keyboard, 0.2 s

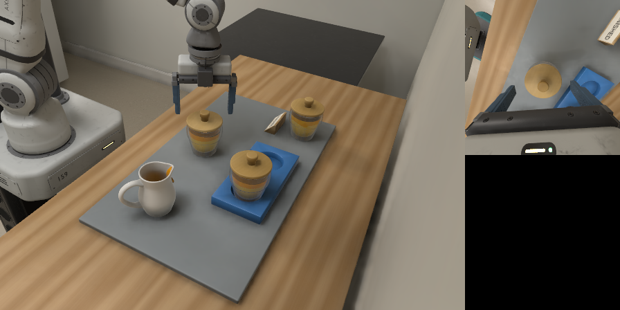R -39 458 743, 0 100 0, 100 0 9, 110. Camera 1394, 4 62 78, 100 -6 0

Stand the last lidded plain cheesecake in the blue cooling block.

> f10
